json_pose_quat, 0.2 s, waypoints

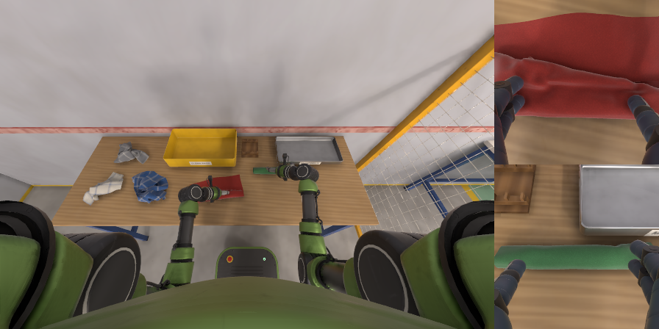R 569 -182 100, 64 -1 -77, 7 -99 7, 118, tips 0 -68 146, 12 67 147, -12 67 147. L 439 173 40, 37 7 -93, 9 -100 -4, 118, tips 0 68 145, 12 -67 147, -12 -67 147. Base. Head 0 58. Camera 101 0 881, 53 0 -85, 0 -100 0
{"right": {"position": [0.569, -0.182, 0.100], "rotation": [0.021, 0.939, 0.046, 0.341], "gripper": 0.118, "thumb": [0.000, -0.068, 0.146], "index": [0.012, 0.067, 0.147], "middle": [-0.012, 0.067, 0.147]}, "left": {"position": [0.439, 0.173, 0.040], "rotation": [0.028, -0.981, -0.040, -0.189], "gripper": 0.118, "thumb": [0.000, 0.068, 0.145], "index": [0.012, -0.067, 0.147], "middle": [-0.012, -0.067, 0.147]}, "base": [0.000, 0.000, 0.000], "head": [-0.001, 1.014]}

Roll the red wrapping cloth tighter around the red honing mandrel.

{"right": {"position": [0.568, -0.182, 0.099], "rotation": [0.022, 0.939, 0.046, 0.341], "index": [0.012, 0.067, 0.146], "middle": [-0.012, 0.067, 0.146]}, "left": {"position": [0.427, 0.171, 0.038], "rotation": [0.027, -0.981, -0.036, -0.189], "thumb": [0.000, 0.067, 0.146], "index": [0.012, -0.066, 0.147], "middle": [-0.012, -0.068, 0.147]}}
